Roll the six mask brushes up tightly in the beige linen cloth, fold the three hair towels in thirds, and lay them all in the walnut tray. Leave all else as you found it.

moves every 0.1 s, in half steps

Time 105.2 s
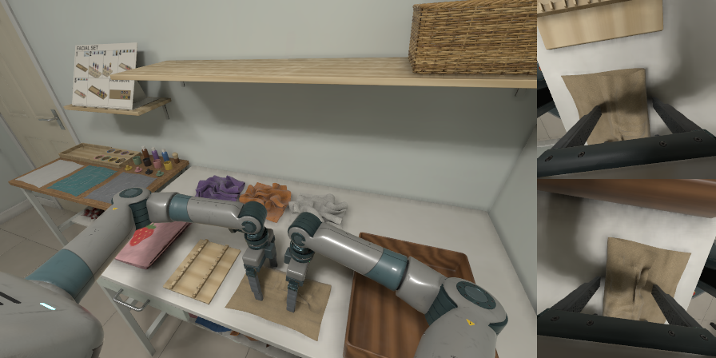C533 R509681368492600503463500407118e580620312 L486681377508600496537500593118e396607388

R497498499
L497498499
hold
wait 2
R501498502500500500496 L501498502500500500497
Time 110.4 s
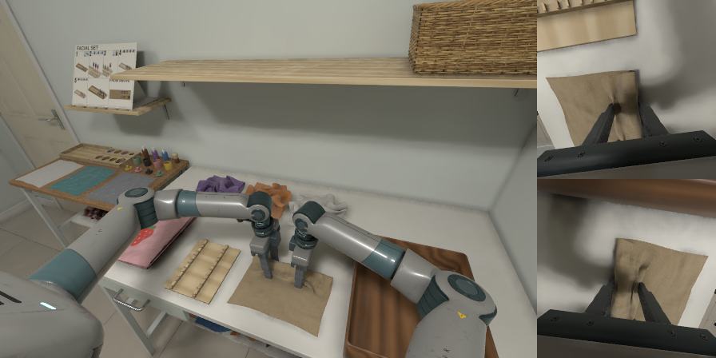C533 R513681379492600503462500407053e577618316 L490681389508600496537500593054e400607388

R502500506500500500496 L501498504502500499496
R502498506 L502498506500500500500
R502500506502500499496 L502498506500500500496
R502500506 L502498506
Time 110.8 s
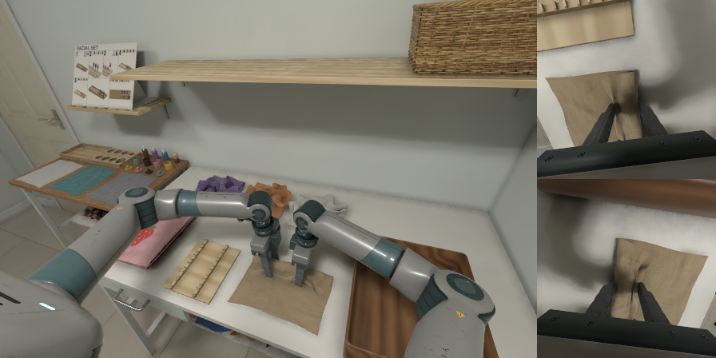C533 R514681380492600503462500407052e577618316 L491681389508600497537500593052e400607388

R501500504
R501498504 L501498504
hold
hold
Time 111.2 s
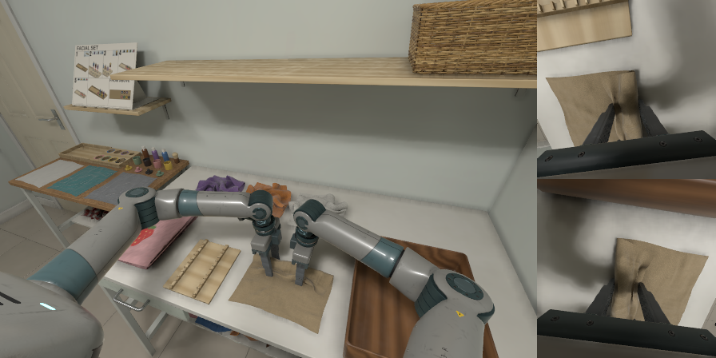C533 R514681381492600503462500407052e577618316 L491681390508600497537500593052e401607388

hold
hold
R499494498509500496500 L499494498509500496500
R499488496519500493500 L499488496519500493500
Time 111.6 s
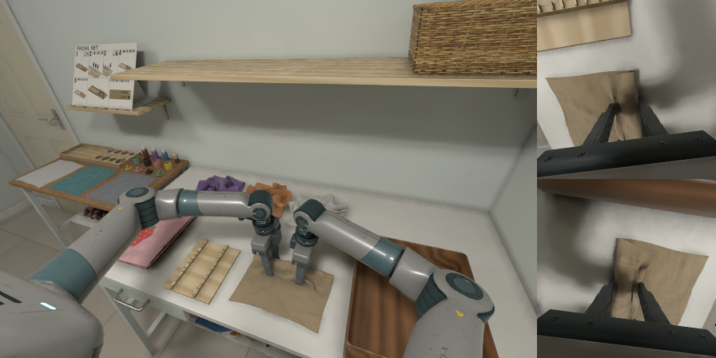C533 R514681381493600504462501407052e577618316 L491681390508600498537499593052e401607388

R498484494528500489500 L499482496528500489500
R498480494532500488500 L496480495532500488500
R497480493534500487496 L495482493535500486496
R498480494535498486496 L497482493537500484496e477494500
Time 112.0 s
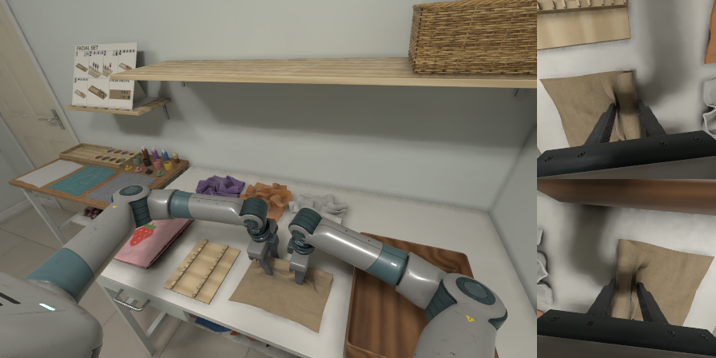C533 R514678380499598521463519409046e580618313 L491678390515598515537481591048e396605388

R495480493537498486496 L497480493537500484500e483492500
R495482491539500485496 L498480490537500484496
R496484491535500486500 L496484491535500486500
R497490493524500491500 L497488493524500491500
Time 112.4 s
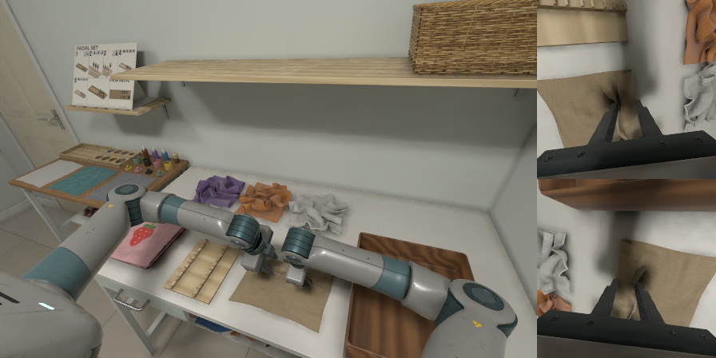C533 R514676379507591541466541416040e583619310 L490675389523591535534459585041e393604388

R499494496513500495500 L499494496513500495500
hold
R499498498
hold
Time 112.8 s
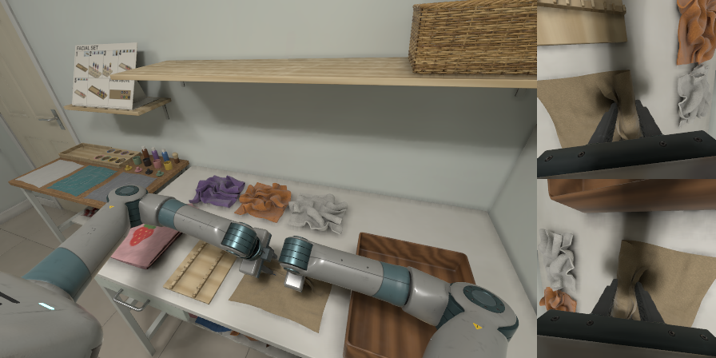C533 R514675379509588546467547418040e583620310 L490675389525588540533453582041e393605388

R499498498
R499498498498500501508 L499498498498500501507
R499500498493500503500 L499498498493500503500
R499500498483500507509 L499500498483500507513
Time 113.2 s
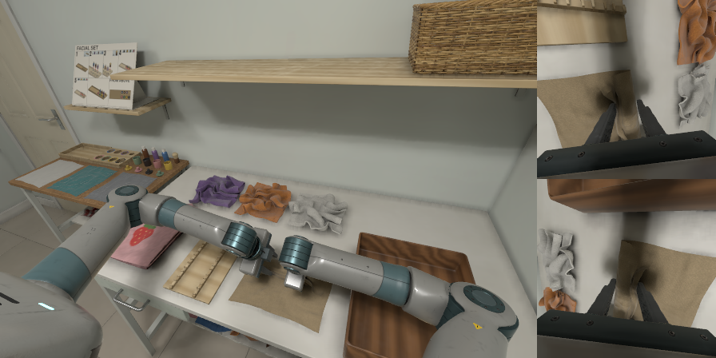C533 R514675379509589545467546418048e583619310 L490675389525589539533454583048e393605388

R497500499476500509500 L499500498478500509500
R497500499472500511509 L499500498474500510508
R498500501474500510500 L499500498474500510500
R499500498476500509500 L499502498474500510500
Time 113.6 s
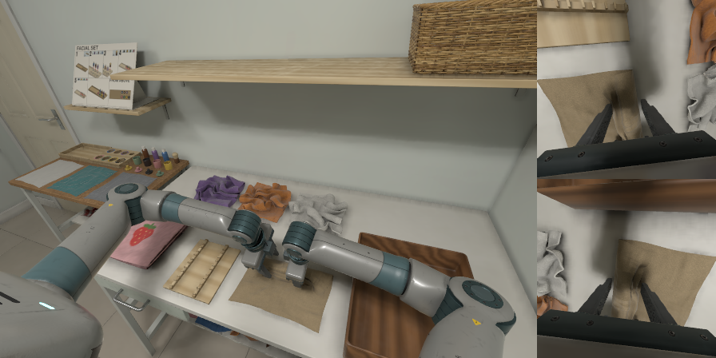C533 R513675379504595532465532412067e582618312 L490675389520594526535468588066e394603389

R499504498478500511500 L499504498476500509500
R499508498480500510500 L499508498479500508500
R499514498479500508500 L499514498479500508500
R499516498479500508503 L499516498479500508503
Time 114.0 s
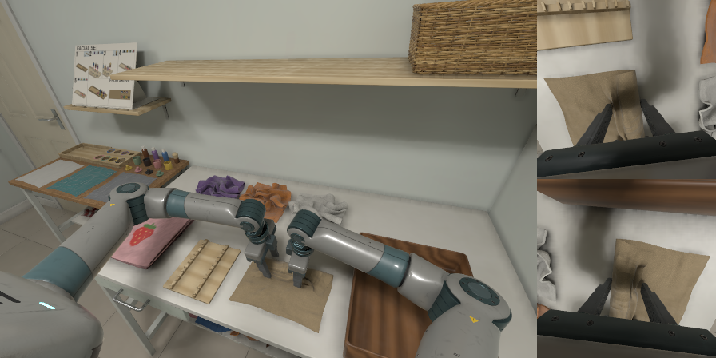C533 R513677379499598520463518409067e581617313 L490677389515598514537482591066e396603388

R499516498479500508500 L499518498479500508500
R499516498479500508500 L499516498479500508500
R499514498479500508500 L499516496481500507500
R499512498483500507500 L499512496483500507500
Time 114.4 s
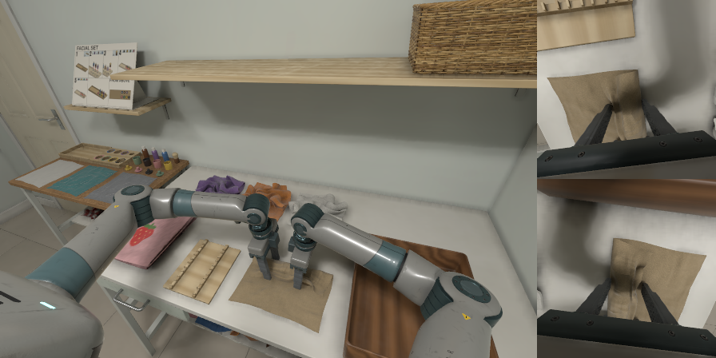C533 R513679379494599509463506407070e578618315 L490680389510599502537494593069e398605388

R499512496489500504500 L499510496489500504500
R498512494493500503500
hold
hold
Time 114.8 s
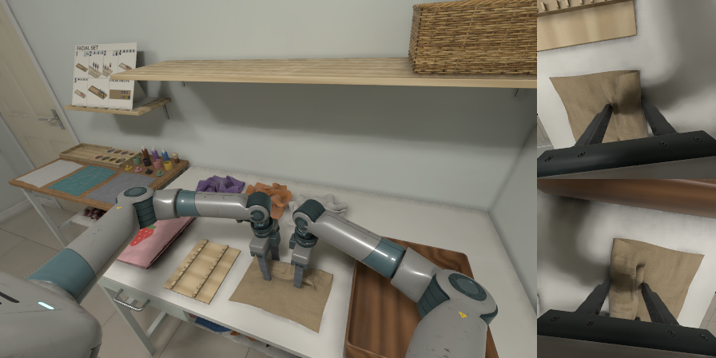C533 R514679380493600505463502407071e577618316 L490681388509600497537500593069e400606388

hold
R498500494
R499488498496500501508
R501486502
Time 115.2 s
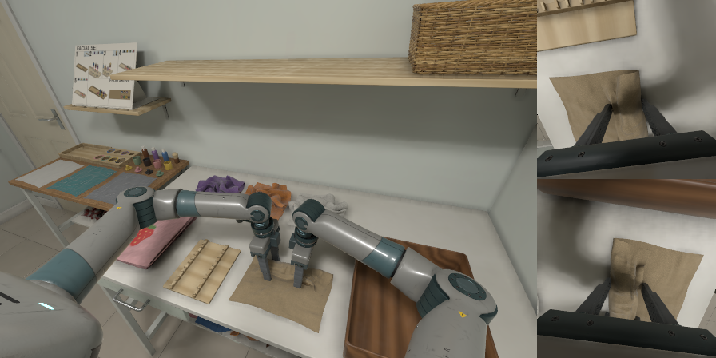C533 R514679380493600504463501407074e577618316 L490681388508600497537500593069e400606388

R503486507498500501514
R504490509
R504496511
R503504507
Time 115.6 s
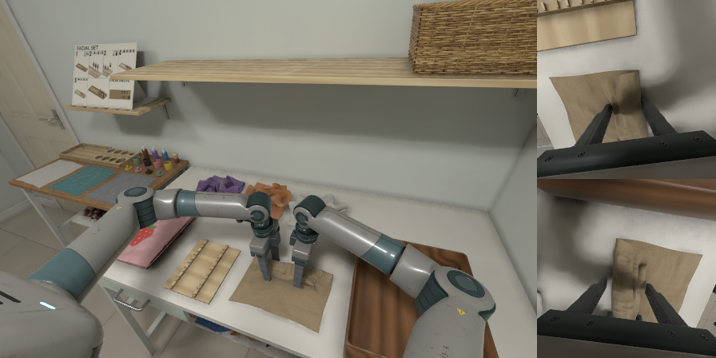C533 R514678381492600503463500407088e577617317 L490681388508600497537500593069e400606388

R501512504
R499518498
R499518498
R499512498
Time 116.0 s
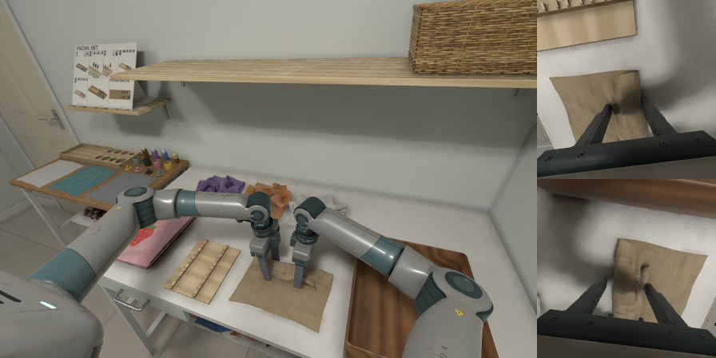C533 R514680382492600503463500407088e576618317 L490681388508600497537500593069e400606388

hold
hold
hold
R499500498500500500495 L500498500500500500497
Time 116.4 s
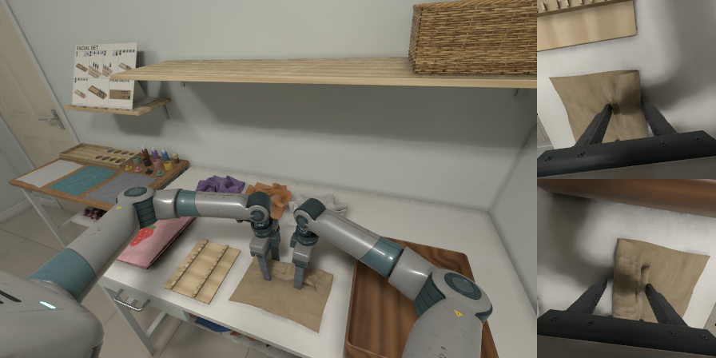C533 R514681382492600503463500407088e576618317 L490681388508600497537500593069e400606388

L501498502
R499498498500500500495 L501498504500500500495
R500498500500500500495 L502498506
R500498500500500500495 L502498506500500500495
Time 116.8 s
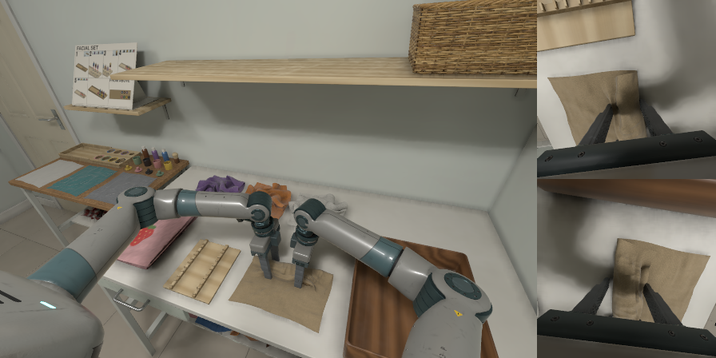C533 R514681382492600503463500407078e576619317 L490681389508600497537500593061e400606388

R500498500500500500495 L502498506
R499498498500500500495 L502498506500500500495
R499498498500500500495 L502498506
R499498498500500500495 L502498506500500500496
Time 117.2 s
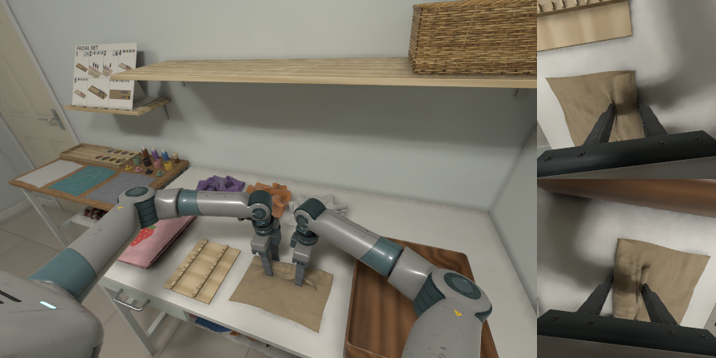C533 R515681382492600503463500407068e576619317 L491681390508600497537500593051e401606388

R500498500500500500495 L502498506
R500498500500500500495 L501498504500500500495
L501498504
R499498498500500500495 L501498502500500500495
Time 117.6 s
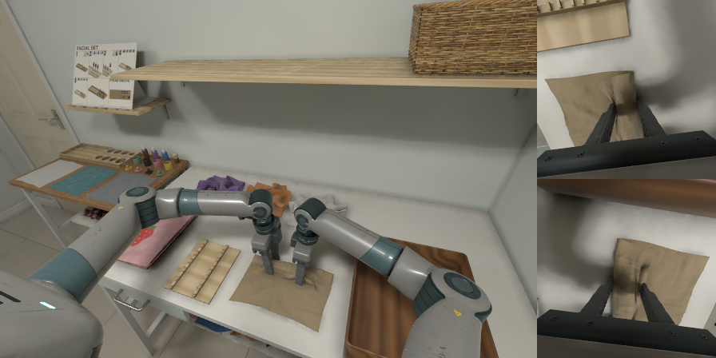C533 R515681382492600503463500407061e576618317 L491681391508600496538500593048e401606388

hold
R499498498500500500495
hold
R498498501502500499495
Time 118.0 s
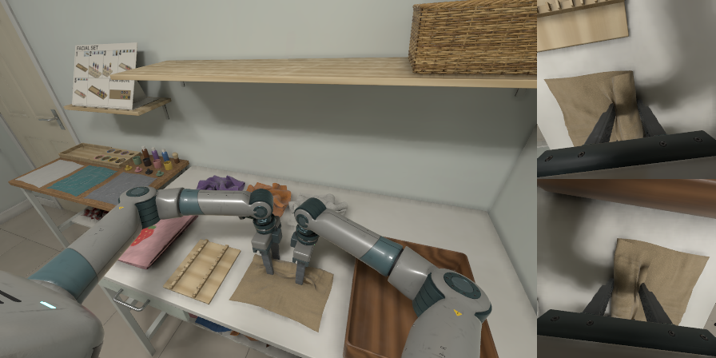C533 R515681382492600503463500407057e576618317 L491681392508600496538500593049e401606388

L500498500
R498498501501500502495
R500498500500500500495 L500498500500500500495
R502498499500500500495
